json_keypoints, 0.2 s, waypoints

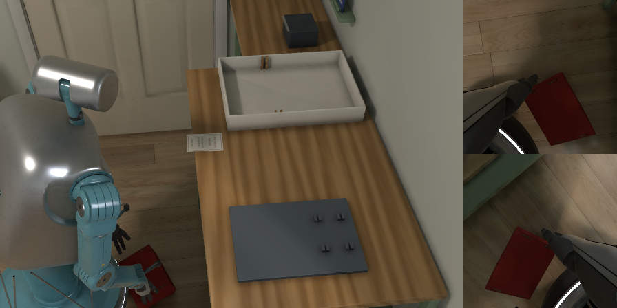R 296 -58 187, 24 82 -52, -10 -51 -86, 30, tips 56 104 75, 27 144 96, 5 153 102. L 295 66 186, 24 -81 -53, 10 -52 85, 29, tips 55 -104 74, 26 -143 97, 4 -153 102. Base. Camera 34 -1171 2049, 34 59 -73, 87 -49 1
{"right": {"points": [267.9, -156.4, 249.2, 298.8, -45.0, 208.6, 293.8, -70.2, 166.0], "thumb": [55.6, 103.7, 74.7], "index": [26.6, 143.7, 96.5], "middle": [4.6, 153.2, 102.1]}, "left": {"points": [266.6, 163.3, 249.5, 297.7, 52.7, 206.9, 292.8, 78.3, 165.3], "thumb": [55.1, -104.1, 74.2], "index": [26.5, -143.1, 96.6], "middle": [4.3, -153.1, 102.1]}, "base": [0.0, 0.0, 0.000]}

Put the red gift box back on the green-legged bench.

{"right": {"points": [268.0, -154.2, 242.1, 299.0, -42.6, 201.8, 293.9, -68.0, 158.8], "thumb": [55.7, 104.1, 75.0], "index": [26.5, 143.3, 96.7], "middle": [4.5, 152.8, 102.4]}, "left": {"points": [266.7, 161.5, 241.0, 297.6, 50.6, 199.2, 292.6, 75.9, 157.3], "thumb": [55.2, -103.6, 74.9], "index": [26.6, -143.1, 97.2], "middle": [4.2, -152.6, 102.8]}}
